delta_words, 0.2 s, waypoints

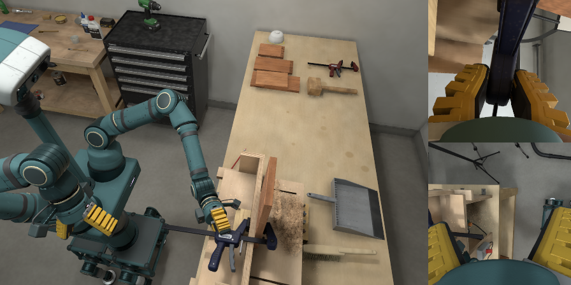R -289 645 247, 24 90 -36, -96 27 4, 83. L 25 801 303, 34 -26 -90, -1 -96 27, 23. Camera 2137, 0 78 62, 100 0 0

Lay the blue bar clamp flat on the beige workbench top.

R right 0 close 1 L up 12 tipaway 1 cw 1 tipleft 3 close 8
